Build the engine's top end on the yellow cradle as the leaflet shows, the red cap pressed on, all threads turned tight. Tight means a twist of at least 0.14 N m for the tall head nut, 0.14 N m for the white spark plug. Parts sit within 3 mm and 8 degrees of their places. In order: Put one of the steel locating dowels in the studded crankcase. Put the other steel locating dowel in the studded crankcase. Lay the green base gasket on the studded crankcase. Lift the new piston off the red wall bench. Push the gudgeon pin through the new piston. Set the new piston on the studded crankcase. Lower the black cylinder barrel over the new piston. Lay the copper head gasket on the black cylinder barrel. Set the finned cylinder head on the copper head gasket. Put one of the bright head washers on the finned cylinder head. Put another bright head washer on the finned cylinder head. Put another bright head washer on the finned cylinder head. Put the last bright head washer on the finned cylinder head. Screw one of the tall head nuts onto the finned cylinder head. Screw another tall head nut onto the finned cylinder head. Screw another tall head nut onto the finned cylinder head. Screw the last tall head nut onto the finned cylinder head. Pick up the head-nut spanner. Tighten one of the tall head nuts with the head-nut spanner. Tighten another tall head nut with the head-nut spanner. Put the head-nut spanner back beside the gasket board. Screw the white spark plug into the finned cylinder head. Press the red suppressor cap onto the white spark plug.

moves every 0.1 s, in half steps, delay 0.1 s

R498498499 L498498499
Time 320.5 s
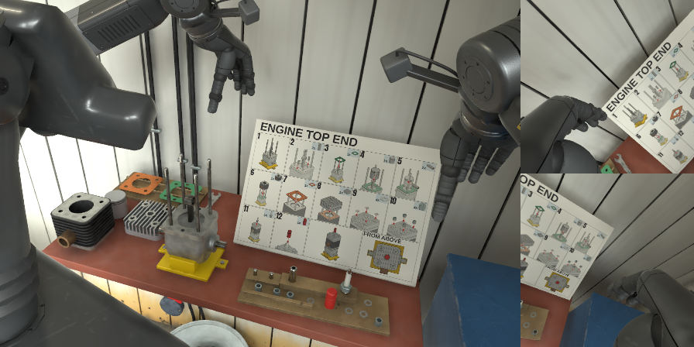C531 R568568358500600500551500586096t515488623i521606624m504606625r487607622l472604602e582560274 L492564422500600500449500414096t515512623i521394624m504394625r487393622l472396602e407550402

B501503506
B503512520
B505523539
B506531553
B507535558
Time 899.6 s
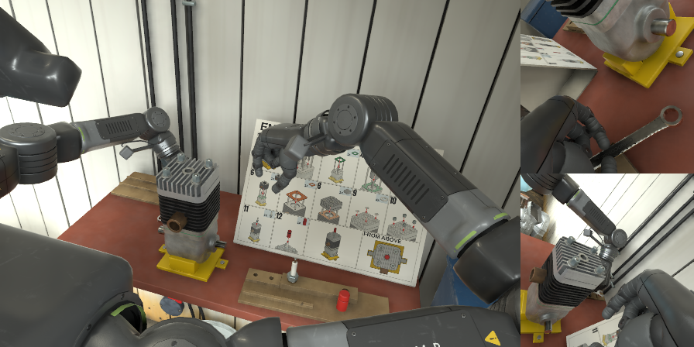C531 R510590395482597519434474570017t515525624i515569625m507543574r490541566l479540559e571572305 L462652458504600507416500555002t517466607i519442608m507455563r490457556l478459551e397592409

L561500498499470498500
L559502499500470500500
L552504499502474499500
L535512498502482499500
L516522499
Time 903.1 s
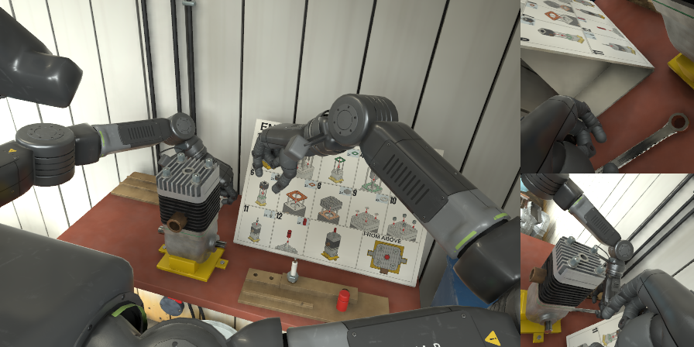C531 R510590395482596519434474570017t515525624i515569625m507543574r490541566l479540559e571572305 L481651459502600508404500526013t517473606i517433608m506456574r490460566l479461559e406591408

hold
R497500499 L495496498
R499508498498500501500 L489492500499500498500
R504518499496498499500 L477484500
R511538500491498499500 L458472500499498496500
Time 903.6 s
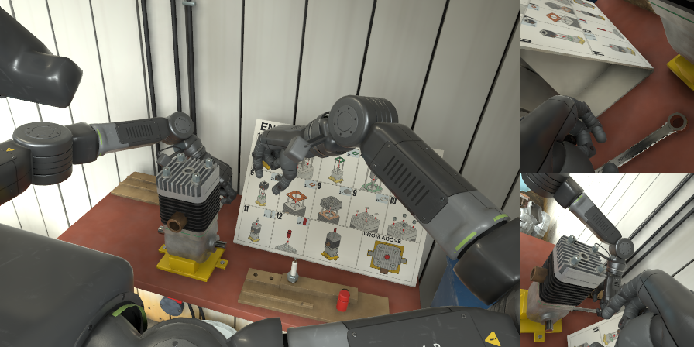C531 R511592395482597518433475570017t515525624i515569625m507543574r490541566l479540559e571572305 L478649459503600508404501526013t517473606i517433608m506456574r490460566l479461559e403590409

R517558500487496500500 L439460502498496494500
R522578501483496500500 L424450505497496492500
R526590502481494500500e499518511 L416440502497496492500t500503500i500498499e407468507
R530596502480494498500e499516515 L415438493495494491500e403466500
R530596502480494498500e500518517 L420436483495494491500i500498500
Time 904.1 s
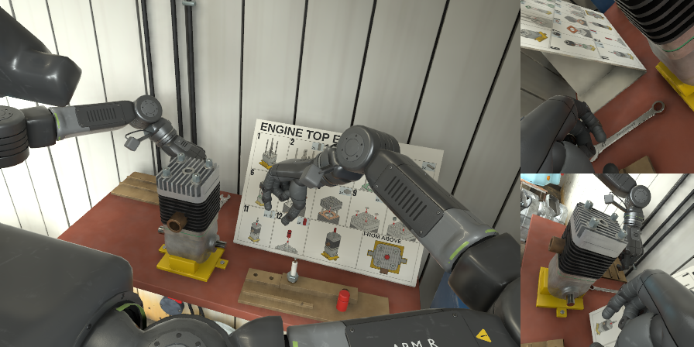C531 R517613395481598502430485570017t515525624i515569625m507543574r490541566l479540559e571577307 L460636459509599506403507522016t517475606i517431607m506456574r490460566l479461559e378582411

R530596500478494499500 L428434470494492489500
R528592501480494498500 L437428458495490487500
R526586502483496500500 L440426444495490485500
R520570502485496499500 L445424434495490485500
R515546499489498500500 L448422429493488486500e409474457
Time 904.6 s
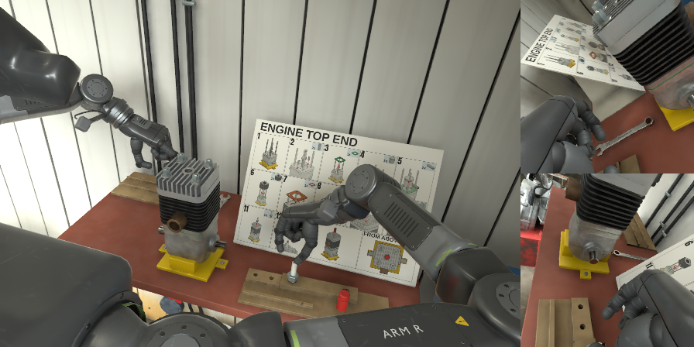C531 R524637395482597484427498568017t515525624i515569625m507543574r490541566l479540559e570583314 L444618447520598504403519513017t517476606i517431608m506456574r490460566l479461559e350576404

R508528499496498499500 L448424429492488484500e413478452
R504512499497500499500 L448424429492488484500e415482445
L450424430495490485500
L454430435495490487500
L461442444494490487500
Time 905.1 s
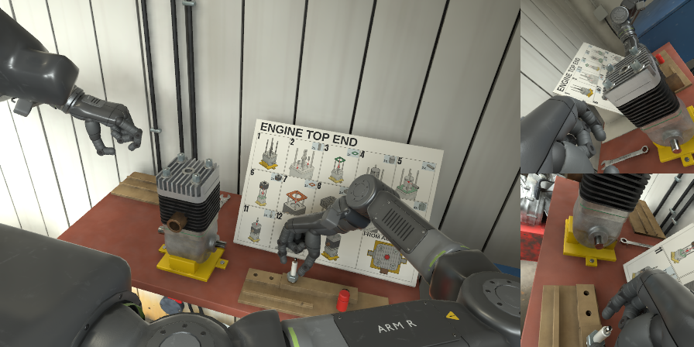C531 R526641395482597481427500568017t515525624i515569625m507543574r490541566l479540559e570584315 L432599429533594502406533502017t517476606i517431608m506456574r490460566l479461559e329572390

L472458461495494491500
L483474476498498494500
L494486487
hold
L499498498498500501500
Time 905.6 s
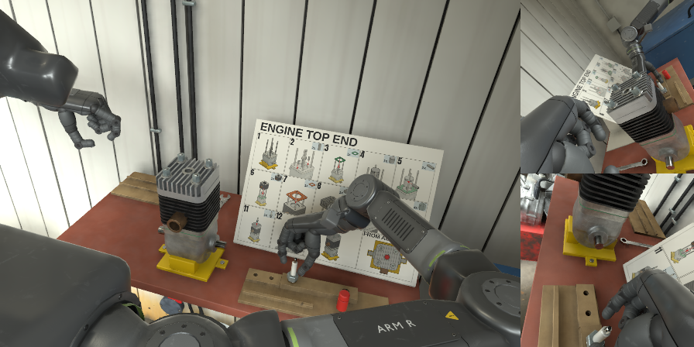C531 R526641395482597481427500568017t515525624i515569625m507543574r490541566l479540559e570584315 L428592423538593501407538498017t517476606i517431608m506456574r490460566l479461559e323572384

R499498498
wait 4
R501498497
hold
hold
hold
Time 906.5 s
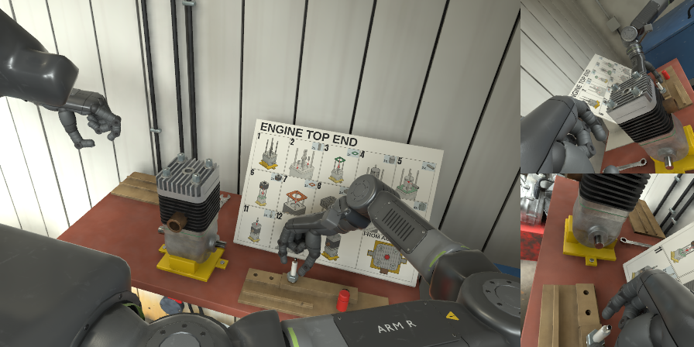C531 R526641395482597481427500568017t515525624i515569625m507543574r490541566l479540559e570584315 L428592423537593501407537498017t517476606i517431608m506456574r490460566l479461559e324572384

R500508500
R502518499
R502526499
R502528499e499504504
R499522498
R499512498
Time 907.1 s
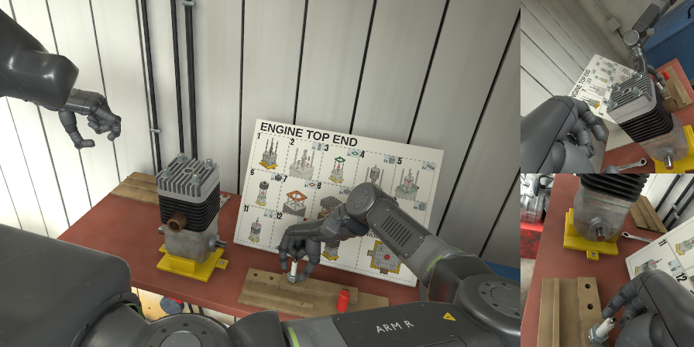C531 R527647395482597481427500568017t515525624i515569625m507543574r490541566l479540559e570586316 L428593423537593501407537498017t517476606i517431608m506456574r490460566l479461559e324572384

R499506498
hold
hold
Rt500503500i499497500
Rt500505500i499495500
Rt500505500i500495500
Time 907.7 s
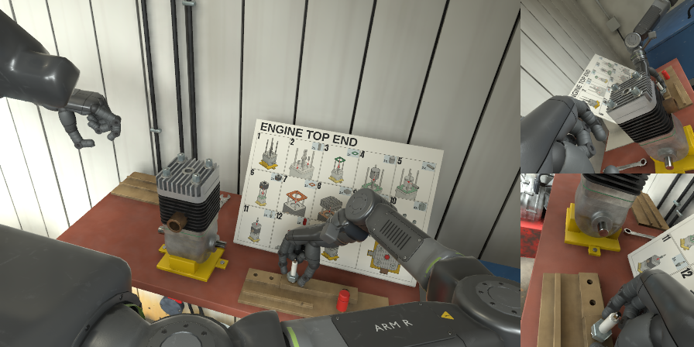C531 R527648395482597481427500568015t515526624i515568626m507543574r490541566l479540559e570586316 L428592423537593501407537498017t517476606i517431608m506456574r490460566l479461559e324572384

Rt500505500i501494500
Rt500504500i501494500
Rt500499500i500494500
Rt500504499i500496499
Rt501510497i501491497m500500497r500500498l500500498
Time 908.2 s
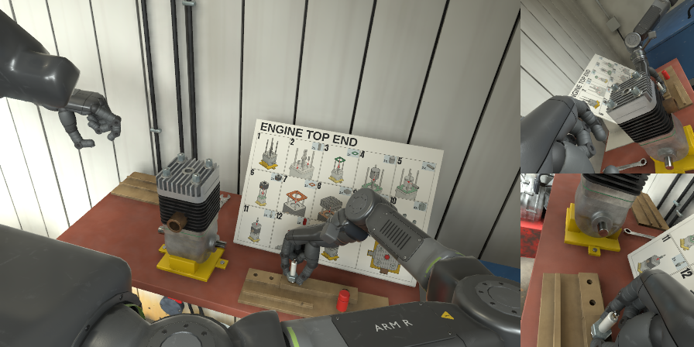C531 R527648395482597481427500568008t515529625i515562626m507543574r490541566l479540559e570586316 L428592423537593501407537498017t517476606i517431608m506456574r490460566l479461559e324572384

R499498498t502516495i502487495r500500497
Rm500500497l500500497
Rt501516496i502486495m500500497r500500497
R499494498t501515496m500500497r500500497l501500498
R499490498m500500497r500500497l501501498
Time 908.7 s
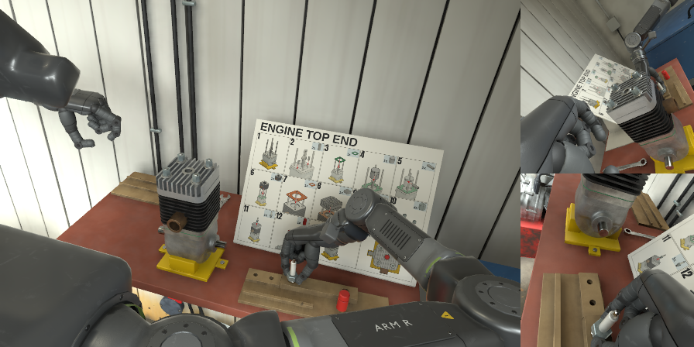C531 R526648395482597481427500568006t515531624i515561625m507543571r490540563l479540557e570586316 L428592423537593501407537498017t517476606i517431608m506456574r490460566l479461559e324572384

R499484498
R499478498m500500497r500500497l500500498
R499474498
R499476498m500500497r500501497l500500498
R499484498
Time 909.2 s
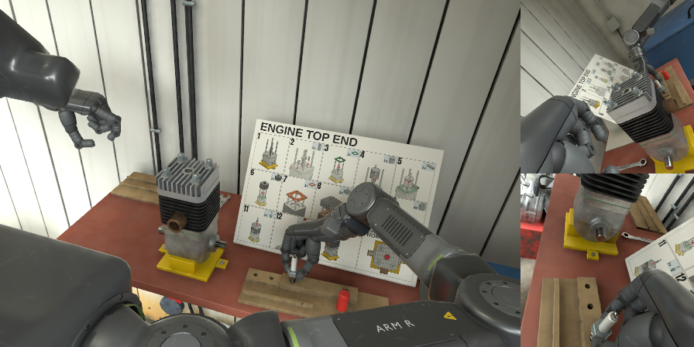C531 R526644395482597481427500568007t515531624i515561625m507544567r491540559l479540554e570585315 L428592423537593501407537498017t517476606i517431608m506456574r490460566l479461559e324572384

Rm500501497l500501498
Rr499501499
hold
R498496501500498500500
R494488502500496500500r500501499l500501500
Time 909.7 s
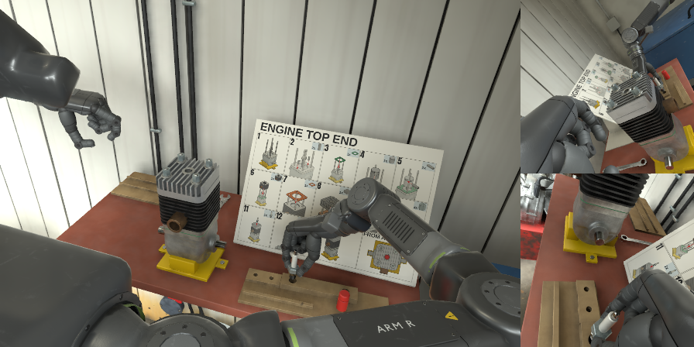C531 R526643395482597481427500568007t515531624i515561625m507545563r490542557l479541551e570585315 L428592423537593501407537498017t517476606i517431608m506456574r490460566l479461559e324572384

R487476505500492500500
R473456507500486500500
R460436514500480500500
R449418518500476500500e482468553
R441408520500472500500e477462561
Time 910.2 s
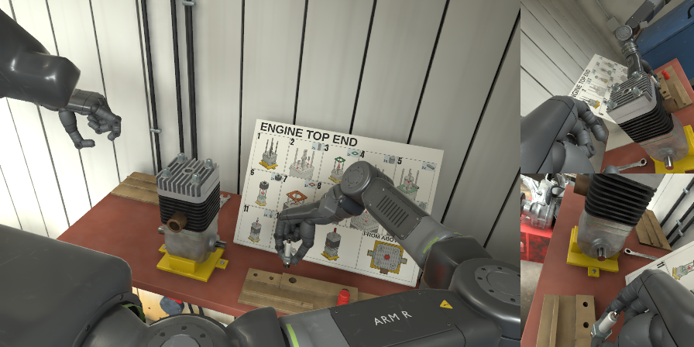C531 R522635397484597479420500560007t515531624i515561625m507545563r490543556l478542551e568583320 L428592423537593501407537498017t517476606i517431608m506456574r490460566l479461559e324572384

R440406521500470500500e472460560
R440406521500468500500
R440402521500470500500
R440406521498470501500
R434412523500472500500e446460572
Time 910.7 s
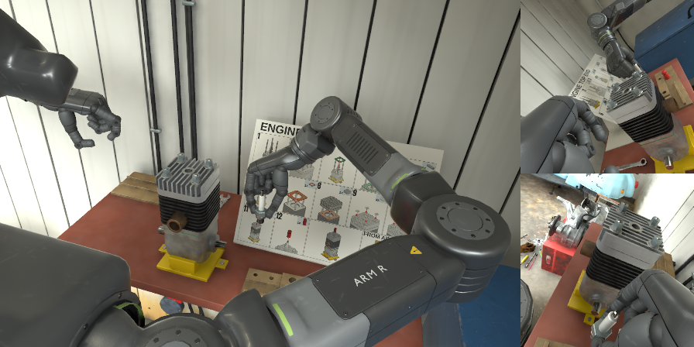C531 R505608404491597475406500535007t515531624i515561625m507545563r490543556l478542551e558571340 L428593424537593501407537498017t517476606i517431608m506456574r490460566l479461559e323572384

R428424523500472500500e440460570
R418434526500474500500e431460569
R411442529500476500500
R406454528500480500500
R407466526500482500500
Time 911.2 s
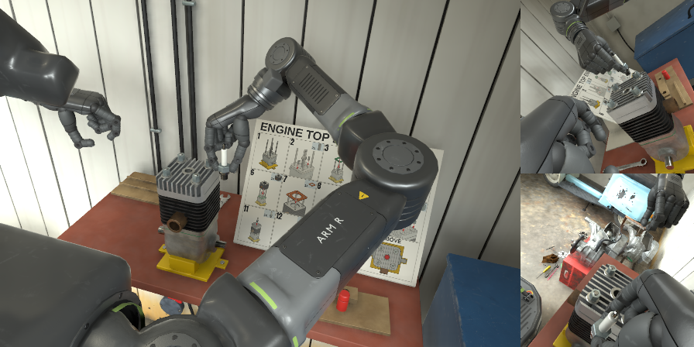C531 R487591410497596474401500513007t515531624i515561625m507545563r490543556l478542551e544562355 L427592424537593501407537498017t517476606i517431608m506456574r490460566l479461559e323572384

R433488519500486500500
R458508513500492500500e462502524
R482518504501496502500e485506512
R497518499e498506505
R503510497
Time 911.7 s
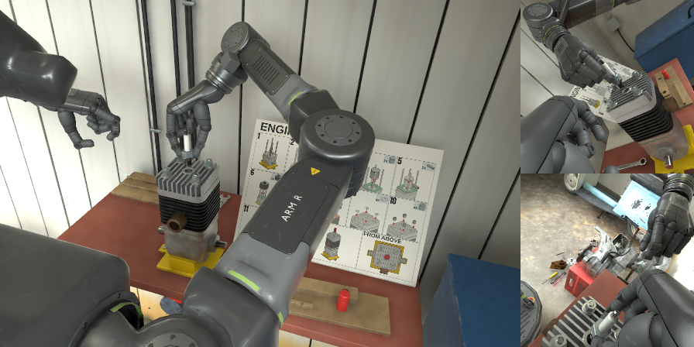C531 R471590415500596473400500502007t515531624i515561625m507545563r490543556l478542551e530561365 L427593424537593501407537498017t517476606i517431608m506456574r490460566l479461559e324572384

hold
hold
hold
hold
R503498497
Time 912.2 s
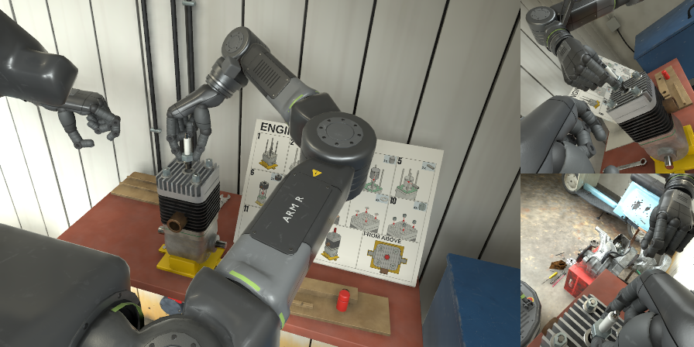C531 R471591415499596473400500502007t515531624i515561625m507545563r490543556l478542551e531562364 L427593424537593501407537498017t517476606i517431608m506456574r490460566l479461559e323572384

hold
R503498497
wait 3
R501502496
R501508496
R501510497
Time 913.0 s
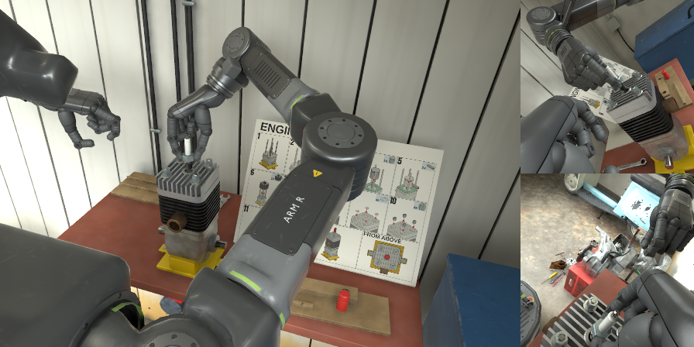C531 R471592415499596473400500502007t515531624i515561625m507545563r490543556l478542551e531562364 L427593424537593501407537498017t517476606i517431608m506456574r490460566l479461559e323572384

R501508497
hold
R501500497502502499500
hold
R501498497500500500500
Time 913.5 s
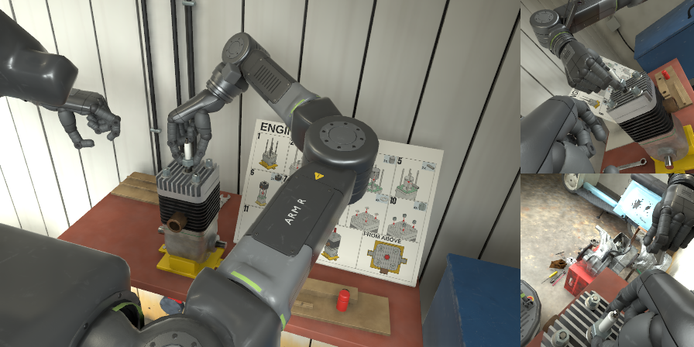C531 R471594415499597474400500503006t515532624i515561625m507545563r490543556l478542551e532563364 L427593424537593501407537498017t517476606i517431608m506456574r490460566l479461559e323572384

hold
hold
hold
R501502496
R501506496500502500500
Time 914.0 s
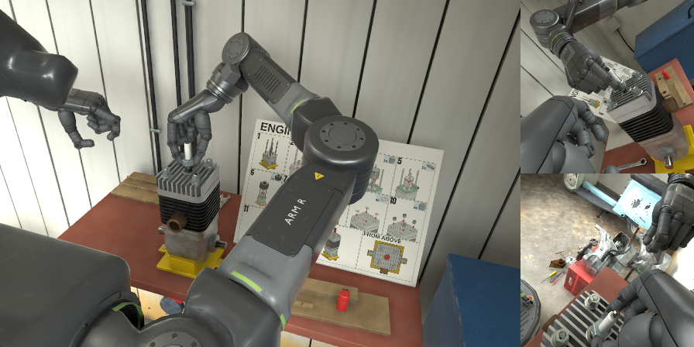C531 R471594415499596474400500503007t515531624i515562625m507545563r490543556l478542551e532563364 L427593424537593501407537498017t517476606i517431608m506456574r490460566l479461559e323572384

R501504497500516500500
R503500497500530500500
R503500497500538500500
R503500497500540500500e536488469
R503500497503540501500
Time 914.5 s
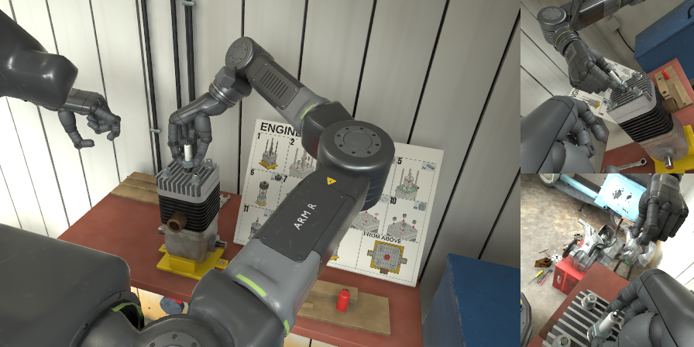C531 R471595415495596474402500520007t514531624i515561625m507545563r490543556l478542551e537563361 L427592423537593501407537498017t517476606i517431608m506456574r490460566l479461559e323572384

R503500497503540501500
R503500497500540500500
R503500497500540500500
R503500497500538500500e520478467
R503500497500538500500
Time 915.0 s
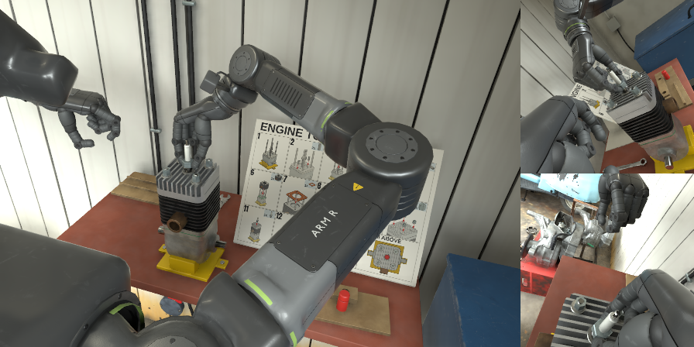C531 R471595415485597479417500556007t514531624i515561625m507545563r490543556l478542551e546558351 L427593424537593501407537498017t517476606i517431608m506456574r490460566l479461559e323572384

R503500497500540500500
R503500497500538500500t503511497i502489497
R501500497500524500500t501504499i501496499
Rt500499500i500501500
Rt500499500
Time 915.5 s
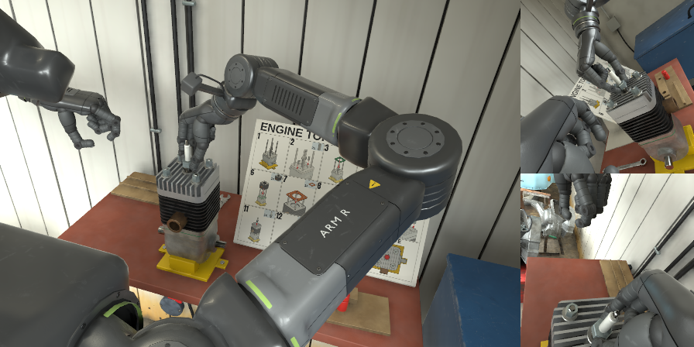C531 R471595415480596483436500577008t514531624i516562626m507545563r490543556l478542551e548554346 L427593423537593501407537498017t517476606i517431608m506456574r490460566l479461559e323572384

Rt500498500i499502500
Rt500498500i499502500
Rt500497500i500503500
Rt500498500
Rt501499500m500501503r500498504l501498502
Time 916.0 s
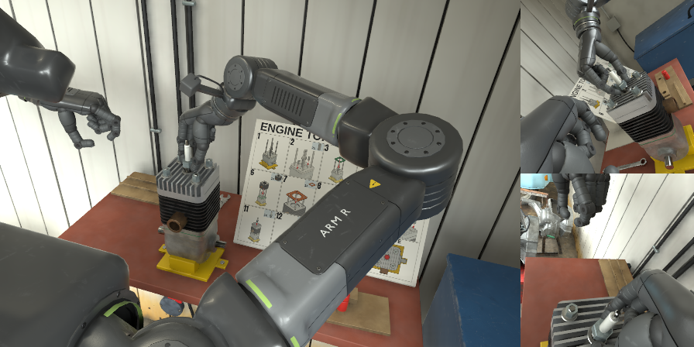C531 R471595415480596483437500577014t514526624i515566626m507545563r490543556l478542551e548554346 L427593424537593501407537498017t517476606i517431608m506456574r490460566l479461559e323572384

Rm500499506r500499504l500499503
R501498497500498500500t501501500m499500506r500498507l500498505
R502498499497486503500
R502498499493474505500m500500502r500500504
R501498502490466508500m500500502r500500502l500500502
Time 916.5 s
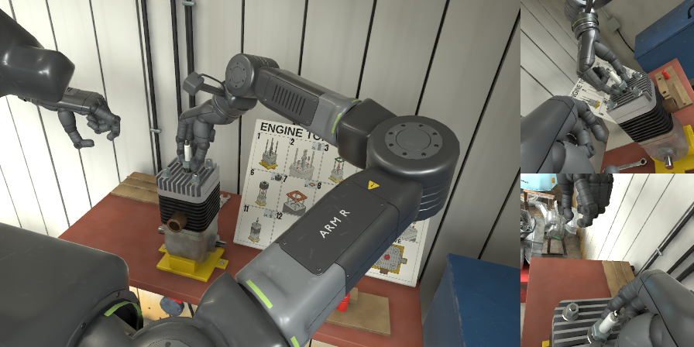C531 R471595415480596479429501571013t515527624i515567626m506544569r490540563l478540557e547556348 L427592423537593501407537498017t517476606i517431608m506456574r490460566l479461559e323571384

R501498502490466508500m500500502r500500502e478526535
R500498500490466508500m500500502r500500502l500500502
R500496500492464507500m500500502
R500496500492464507500m500500502r500500501
R499498496492468507500m500500502
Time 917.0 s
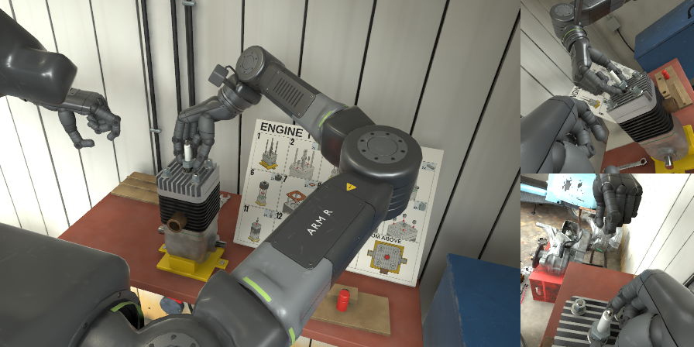C531 R471594415482592466412501548013t515527624i515566626m506544572r490541566l478540559e543562356 L427592424537593501407537498017t517476606i517431608m506456574r490460566l479461559e323572384

R504498480493480505500l501499501
R512500468m500500501e514500491
R523498500e503498497
R523498541500500500500e470500523
R499498551
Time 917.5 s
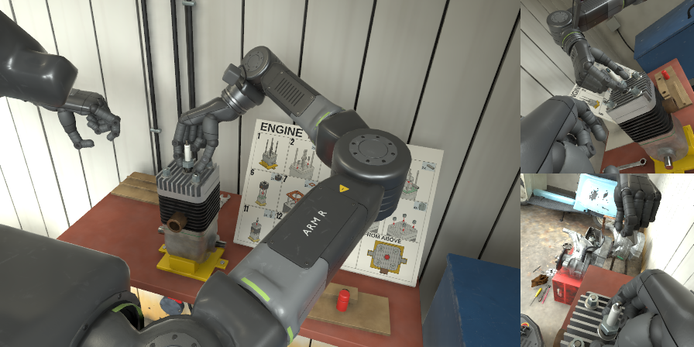C531 R474594416484591461407500536016t515527624i515572626m506544574r490540566l479539560e538564360 L427592423537593501407537498017t517476606i517431608m506456574r490460566l479461559e323572384

R472500529i499493499
R460498482i499498499
R470496445
R503496442i500501500
R527500461t509505500e533498474
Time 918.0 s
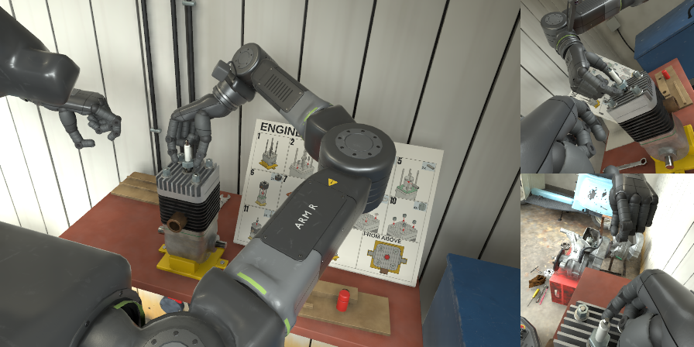C531 R469594414485591460407500536018t509522625i515566625m506544574r490540566l479539560e537564361 L428593424537593500407537498017t517476606i517431608m506456574r490460566l479461559e323572384

R540500511t505504500
R536502543t501501500m500498500
R504500549m500498500
R474500528i500495499m500499500
R458498483i500498500
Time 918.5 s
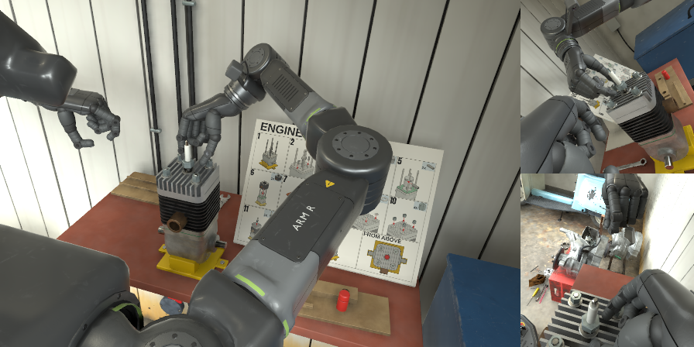C531 R473594419484590460407500537013t516527624i515567626m506543575r490540566l479539560e536565362 L428593424537593501407537498017t517476606i517431608m506456574r490460566l479461559e323572384

R469498447e526488478
R503496442
R529500460t508505500
R540498511t504504500
R538500542t501501500m500499499
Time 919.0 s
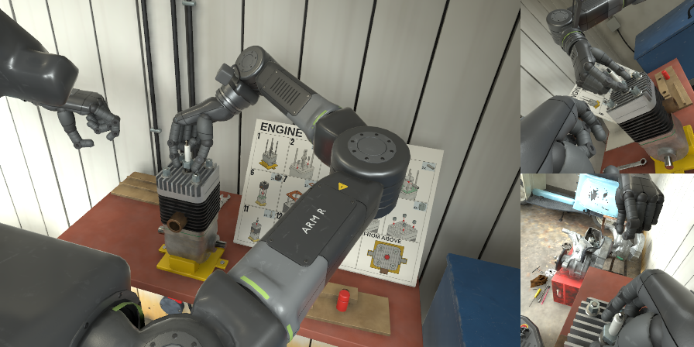C531 R472594412485591460407500537014t515527625i515566626m506545576r490540566l479539560e540564358 L427592424538593501407538498017t517476606i517431608m506456574r490460566l479461559e323572384

R526500540i500499499m500499499
Rt499500500i500495499
hold
Ri499500500
Ri500501500
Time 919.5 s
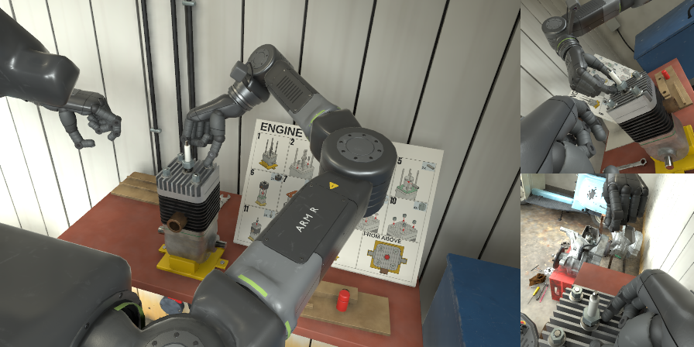C531 R476595418484590460407500537012t515527625i515566625m506543574r490540566l479539560e537565361 L428593424537593501407537498017t517476606i517431608m506456574r490460566l479461559e323572384

hold
R500498500
hold
hold
hold
R479498505
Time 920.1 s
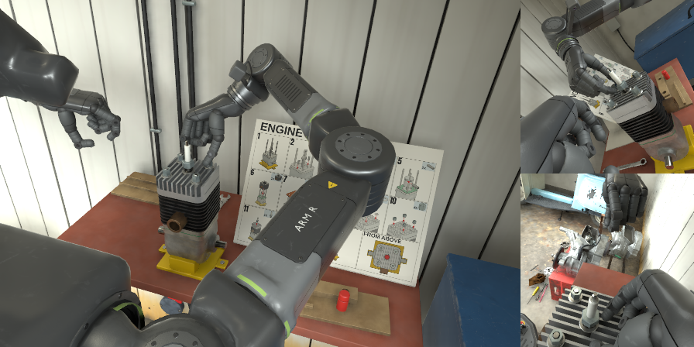C531 R475595418484590460407500537013t515527625i515567625m506543574r490540566l479539560e537565361 L427593424537593501407537498017t517476606i517431608m506456574r490460566l479461559e323572384

R460498507e472494518
R455498480e496490499
R472496448e525490481
R504498444
R529500460t511505500
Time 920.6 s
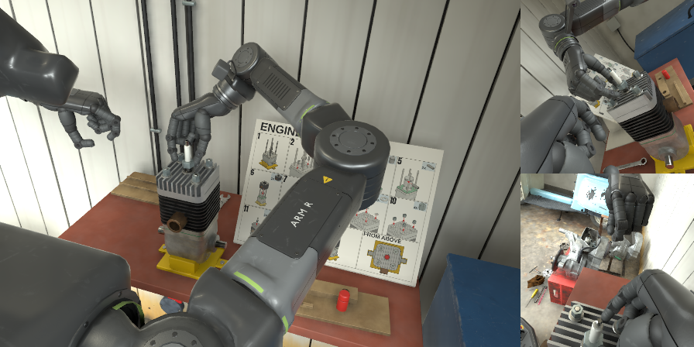C531 R469594416485591461407500537017t506523624i515567625m506543574r490540566l479539560e536563361 L427593424537593500407537498017t517476606i517431608m506456574r490460566l479461559e323572384

R539498508t507505499
R532500542t502501500
R502500550t499500500i500498500
R474500528i499496499e462496526
R460498482i500498500e496490499
